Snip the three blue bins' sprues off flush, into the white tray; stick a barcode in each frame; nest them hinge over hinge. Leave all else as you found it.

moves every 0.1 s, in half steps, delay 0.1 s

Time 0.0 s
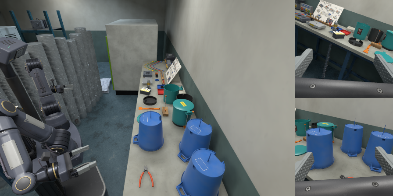C532 R442639350582507557558483420110e350590364 L322662554591507541541481411110e293589502

hold
R500494500 L500494500
R500480500e500482500 L500480500e501482498
R500464500e500464500 L500462500e500464500
R502454499e500456500 L500454500e502454499
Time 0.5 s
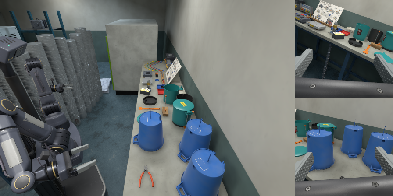C532 R442635350582507557558483420110e350589364 L322659554591507541541481411110e294588502

R500454500e499458502 L502454499e503456497
R500458500e500458500 L502458499e500460500
R500474500e505464494 L500474500e492468509
hold
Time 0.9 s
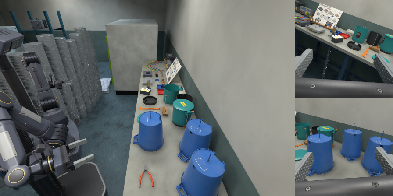C532 R442626350582507557557483420110e350578364 L322649554591507541541481411110e294576502

hold
hold
R502498499
hold
